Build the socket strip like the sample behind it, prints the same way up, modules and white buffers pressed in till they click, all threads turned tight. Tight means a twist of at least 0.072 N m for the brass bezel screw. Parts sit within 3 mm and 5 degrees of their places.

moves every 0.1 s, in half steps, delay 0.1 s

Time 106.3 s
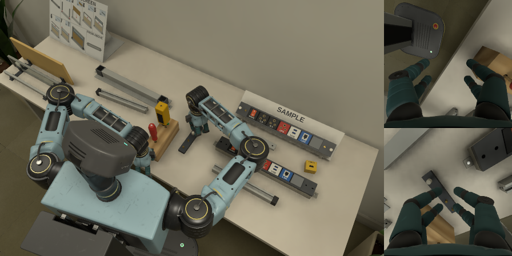C557 R494774426500600500538500407020t519482631i519518631m481518631r481482631e539715363 L444774382500600500503500600066t519541631i519459631m481459631r481541631e376707415

R412510477498574499500
R436524483500554500500
R463540489500532500500
R485544494
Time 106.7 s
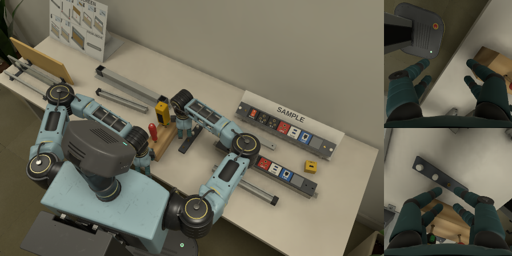C557 R481776423500600500501500400020t519482631i519518631m481518631r481482631e533716367 L443774382501600500503500600066t519541631i519459631m481459631r481541631e376707415

R495540497
R498524499502502501500
hold
hold
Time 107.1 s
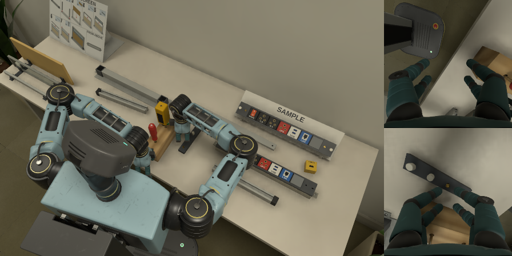C557 R480783423500600500497500400020t519482631i519518631m481518631r481482631e532719367 L444774382501600500503500600066t519541631i519459631m481459631r481541631e376707415

R499500497500500500500
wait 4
R501498498
hold
hold
R500510500
R500522500
R500532500
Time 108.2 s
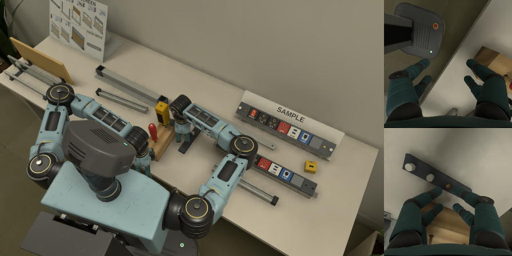C557 R480783422500600500497500400020t519482631i519518631m481518631r481482631e532720367 L444774382501600500503500600066t519541631i519459631m481459631r481541631e376707415

R499532497
R499526497
R499518497
hold
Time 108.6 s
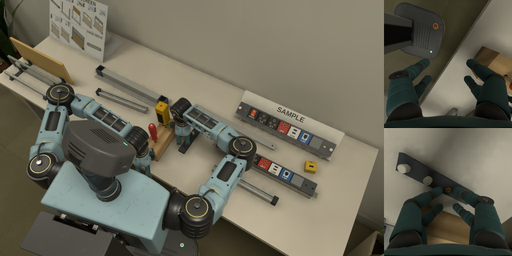C557 R480788423500600500496500400020t519482631i519518631m481518631r481482631e531722367 L444774382501600500503500600066t519541631i519459631m481459631r481541631e376707415

hold
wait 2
R498500499
Rt500505500i500495500m500496500r500505500
hold
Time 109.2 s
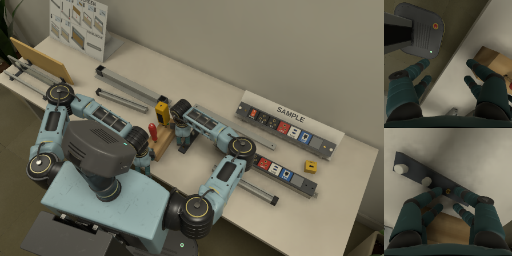C557 R480789423500600500497500400020t519482631i519518631m481518631r481482631e531723367 L443774382501600500503500600066t519541631i519459631m481459631r481541631e376707415

Rm500496500
Rt500505500i500495500m500496500r500505500
Rt500505500i500495500m500496500r500505500
Rm500496500
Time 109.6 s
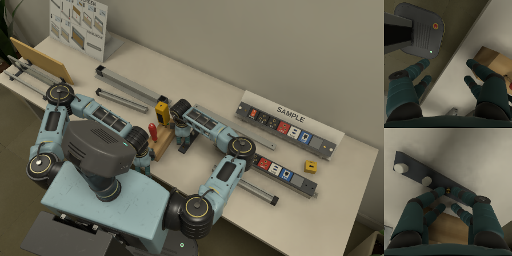C557 R480789423500600500497500400008t519488631i519512631m481513631r481488631e531723367 L443774382501600500503500600066t519541631i519459631m481459631r481541631e376707415

R499500497t500499500i500501500m500496500r500505500
Rt500499500i500500499m500496500r500505500
Rm500496500
Rm500496500r500503500
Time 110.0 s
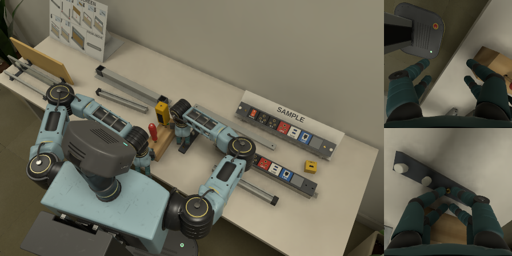C557 R480789423500600500497500400008t519489631i519512631m481509631r481493631e531723367 L444774382501600500503500600066t519541631i519459631m481459631r481541631e376707415

Rt500502499i500498499m500498499r500502499
Rt500503499i500496499m500497498r500504498
Ri500495499m500497498
R498496499
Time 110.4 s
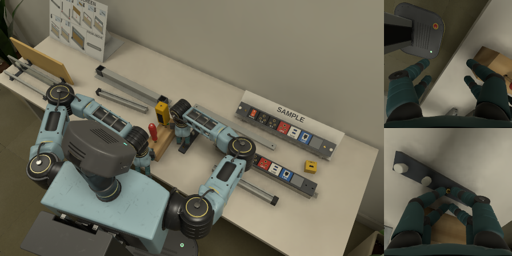C557 R480789423500600500497500400006t519489631i519512631m481508631r481494631e531723367 L443774382501600500503500600066t519541631i519459631m481459631r481541631e376707415

R498490499
R498482499
R501474498
R501466498
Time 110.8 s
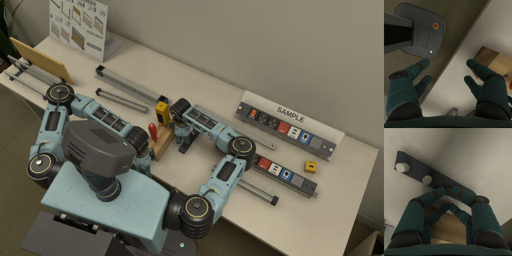C557 R480788423500600500496500400006t519489631i519511631m481508631r481494631e531722367 L444774382501600500503500600066t519541631i519459631m481459631r481541631e376707415

R501464498
R499472497
hold
hold
